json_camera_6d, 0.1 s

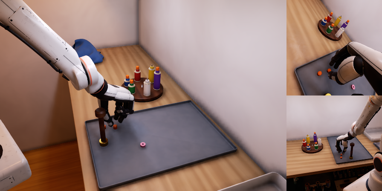R -112 94 891, -1 85 52, 64 -39 66, 19, tips 21 46 177, 34 87 178, 9 87 178, -14 57 94, -30 55 85. Base. Camera 603, 1 -85 -53
{"arm": {"position": [-0.112, 0.094, 0.891], "rotation": [-0.770, -0.341, 0.540, 0.638, -0.394, 0.662], "gripper": 0.019, "thumb": [0.021, 0.046, 0.177], "index": [0.034, 0.087, 0.178], "middle": [0.009, 0.087, 0.178], "ring": [-0.014, 0.057, 0.094], "little": [-0.030, 0.055, 0.085]}, "base": [0.000, 0.000, 0.000]}

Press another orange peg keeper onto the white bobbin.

{"arm": {"position": [-0.113, 0.107, 0.900], "rotation": [-0.770, -0.341, 0.539, 0.638, -0.393, 0.662], "gripper": 0.019, "thumb": [0.021, 0.046, 0.177], "index": [0.035, 0.087, 0.178], "middle": [0.009, 0.087, 0.178], "ring": [-0.014, 0.057, 0.093], "little": [-0.030, 0.056, 0.084]}, "base": [0.000, 0.000, 0.000]}
